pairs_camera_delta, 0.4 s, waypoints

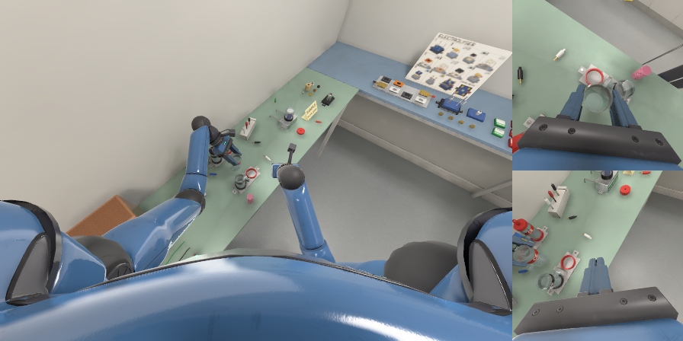R 107 -16 747, 1 -17 99, 100 1 -1, 2. L -94 -57 841, 56 56 61, -26 82 -50, 47. Base. Camera 832, 0 -51 -86

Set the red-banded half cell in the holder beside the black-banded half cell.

R: position x=+0 y=+0 z=+0 grip=-2 | L: position x=+38 y=-7 z=+0 rotation rx=-0.8 ry=+13.2 rz=+12.9 grip=-9 | base forward=+0 left=+0 turn_left=+0.0
